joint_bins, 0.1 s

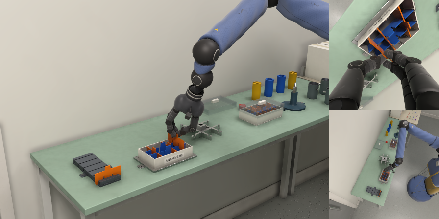R joints 111 25 -117 116 -70 -15 156, 770 -87 96, 41 -8 -91, 85 39 35, 0, tips 0 -7 176, 15 9 178, -15 7 177. Torso joints 639. Base. Camera 29 1232 794, 48 -79 -37, -86 -52 -1

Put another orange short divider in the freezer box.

126 128 128 127 129 126 128 0 128 128 128 128 128 128 128 128 128 128 128 128 128
